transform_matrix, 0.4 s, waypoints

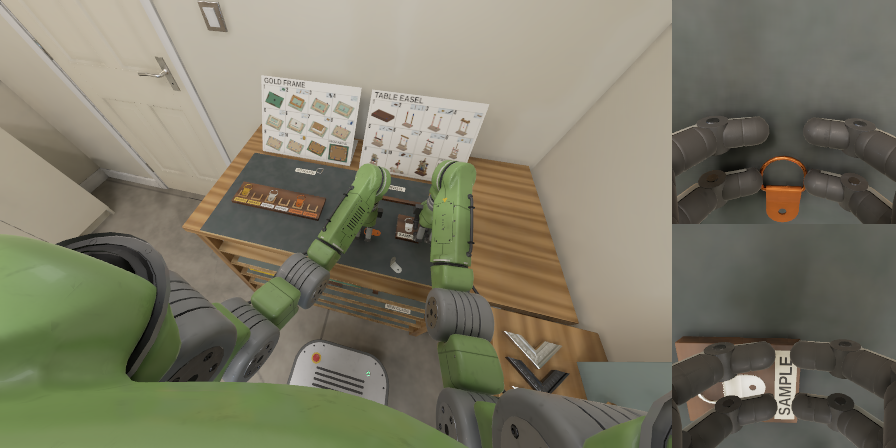R 548 -155 875, 0 0 -100, -100 -5 0, 8, tips 18 -12 131, 18 12 130, -18 12 130, -18 -12 131. L 538 31 830, 0 0 -100, 100 6 0, 19, tips 18 18 131, 18 -17 130, -18 -21 131, -18 21 131. Base. Camera 103 17 1508, 54 14 -83, 25 -97 0
right matrix: 0.045 -0.999 0.003 0.548 -0.999 -0.045 0.001 -0.155 -0.001 -0.003 -1.000 0.875; gripper: 0.008; thumb: 0.018 -0.012 0.131; index: 0.018 0.012 0.130; middle: -0.018 0.012 0.130; ring: -0.018 -0.012 0.131
left matrix: -0.061 0.998 0.001 0.538 0.998 0.061 0.000 0.031 0.000 0.001 -1.000 0.830; gripper: 0.019; thumb: 0.018 0.018 0.131; index: 0.018 -0.017 0.130; middle: -0.018 -0.021 0.131; ring: -0.018 0.021 0.131
base: 0.000 0.000 0.000

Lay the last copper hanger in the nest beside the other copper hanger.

right thumb: 0.018 -0.012 0.130; index: 0.018 0.011 0.130
left matrix: -0.061 0.998 0.001 0.538 0.998 0.061 0.001 0.031 0.001 0.001 -1.000 0.833; gripper: 0.013; thumb: 0.018 0.018 0.129; index: 0.018 -0.011 0.128; middle: -0.018 -0.013 0.128; ring: -0.018 0.013 0.128
